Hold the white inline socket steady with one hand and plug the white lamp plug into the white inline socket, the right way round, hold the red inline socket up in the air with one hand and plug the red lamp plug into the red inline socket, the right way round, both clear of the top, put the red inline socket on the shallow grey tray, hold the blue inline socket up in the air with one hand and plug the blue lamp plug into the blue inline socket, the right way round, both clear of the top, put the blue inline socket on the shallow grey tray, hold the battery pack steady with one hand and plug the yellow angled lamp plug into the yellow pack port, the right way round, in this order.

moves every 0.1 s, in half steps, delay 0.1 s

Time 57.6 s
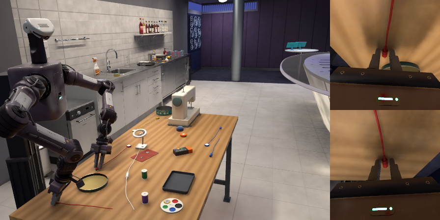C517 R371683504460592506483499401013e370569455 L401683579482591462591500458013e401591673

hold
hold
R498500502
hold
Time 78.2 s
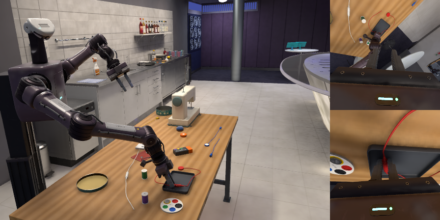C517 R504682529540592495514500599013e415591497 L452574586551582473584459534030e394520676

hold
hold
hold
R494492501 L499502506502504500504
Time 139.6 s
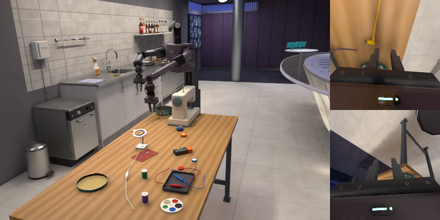C517 R431648902501589454590520540030e435566999 L471672789506599513409500542027e529565800

L525518466502510498500
L516508485
hold
hold
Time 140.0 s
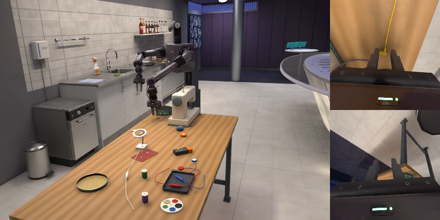C517 R431648902501589454590520540030e435566999 L475675785507599514411500547027e529567800

hold
L503516506500512500495
L503532510498520500500
L503536510498514502500
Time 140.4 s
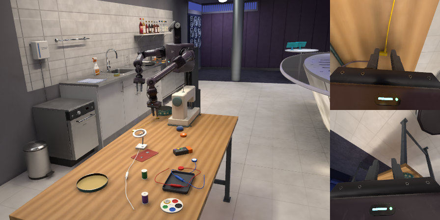C517 R431648902501589454590520540030e435566999 L475679785508599512415500553022e527569801

L503530508
L506520505
L504512502500500500500
hold
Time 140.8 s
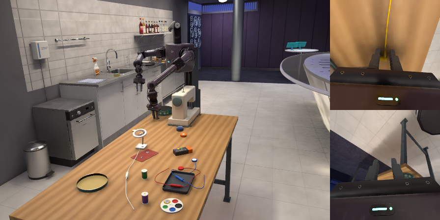C517 R431648902501589454590520540030e435566999 L475684786508599512417500555022e527571802

L502500502
L502500502500500500478
hold
hold
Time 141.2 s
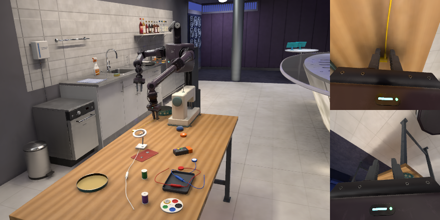C517 R431648902501589454590520540030e435566999 L475685786508599512417500555018e526572802

hold
hold
hold
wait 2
L498478496
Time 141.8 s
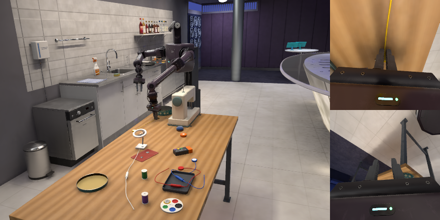C517 R431648902501589454590520540030e435566999 L475685786508599512417500555005e526572802

L495456489e494472499
L490428483500500502500
L486406475
L487396473500500502500
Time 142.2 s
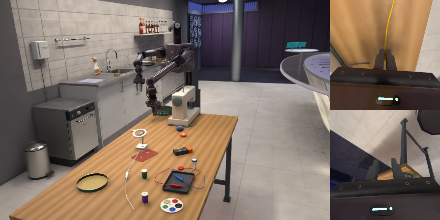C517 R431648902501589454590520540030e435566999 L472670782507599512417499555005e528563800

L485398472500500504500
L484400474499500506500
L484400474499500506500
L484400474499500506500
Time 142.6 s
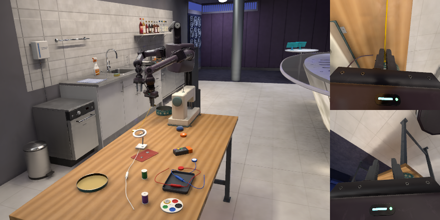C517 R431648902501589454590520540030e435566999 L469647776502599511417496555005e530553800

L482398476499500506500
L482398478499500506500
L482398480499500506500e476446522
L481398488499500506500e473444525
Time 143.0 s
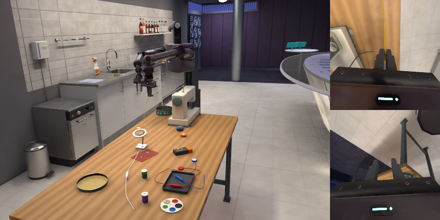C517 R431649902501589454590520540030e435566999 L464625770497599511417492555005e529542802

L480394496497500506500e473448527
L481400510497500506500e479444530
L479406526499500506500e491446529
L479424552499500506500e506456519
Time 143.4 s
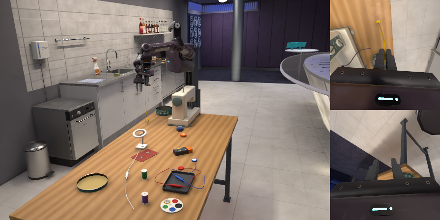C517 R431648902501589454590520540030e435566999 L459602772492599510417488555005e527529807

L479444574499500506500e521460512
L481468589499500506500e532474503
L484486601499500508500e533490493
L485498607501500508500
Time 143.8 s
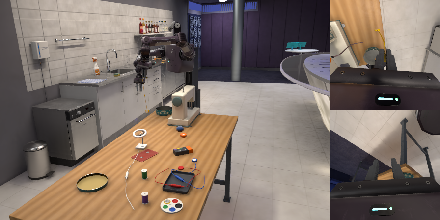C517 R431648903501589454590520540030e435566999 L454595791487599508418485555005e535523808

L485500607501500508500
L485502605499500508500
L485502607499500508500
L485502605499500508500
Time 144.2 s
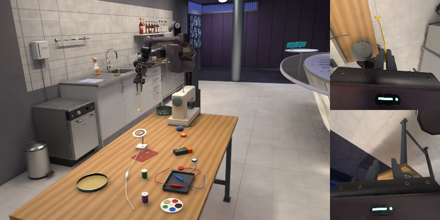C517 R431648902501589454590520540030e435566999 L451595814482598508419480555005e539524806

L486502603501500506500e483496506
L486504603501500508500e477494510
L484502603499502508500e471496511
L482502601499502508500e462496516
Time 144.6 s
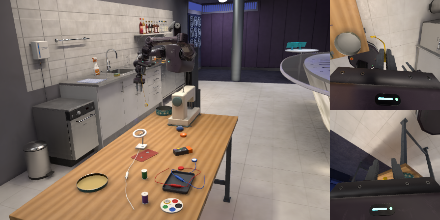C517 R431648903501589454590520540030e435566999 L447596838476597507421476556005e534523808

L481500595499500510500e458494520
L483500575499500508500e464494519
L487500547
L496498522502500502500
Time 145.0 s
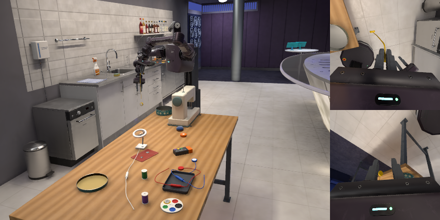C517 R431649903501589454590520540030e435566999 L442596854471596507422473556005e527521812

L502498504
hold
hold
hold
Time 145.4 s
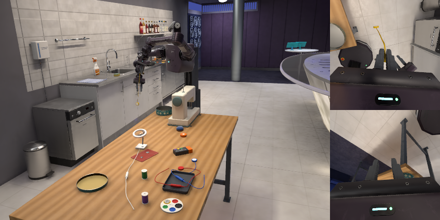C517 R431648903501589454590520540030e435566999 L442596855471595507422472556005e527521812

hold
hold
hold
hold
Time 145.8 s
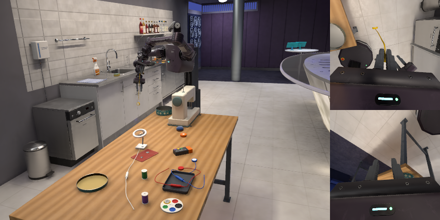C517 R431648903501589454590520540030e435566999 L442596855471595507422472556005e527521812

hold
hold
hold
hold
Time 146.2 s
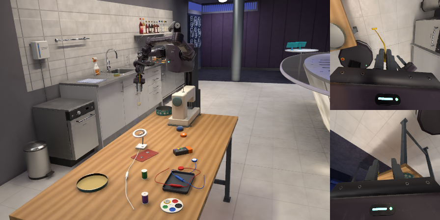C517 R431648903501589454590520540030e435566999 L442596855471595507422472556005e527521812

hold
hold
hold
hold
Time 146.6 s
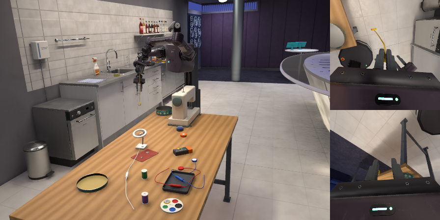C517 R431648903501589454590520540030e435566999 L442596855471595507422472556005e527521812

hold
hold
hold
B499501499
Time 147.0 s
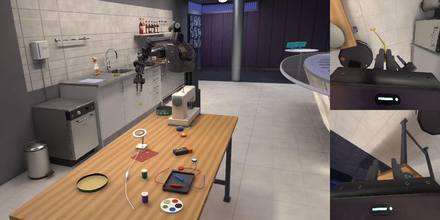C517 R431648903501589454590520540030e435566999 L442596855471595507422472556005e527521812

B495503498
B491505496
B487508493
B483511491
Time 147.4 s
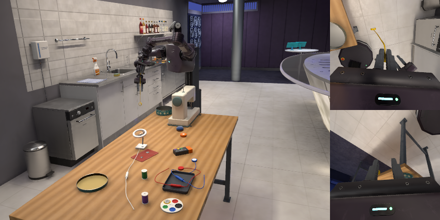C517 R435649904500589454590519538030e440566999 L445596856471595508423472557005e530521812

B478513489
B474515487
B471518486
B468520484
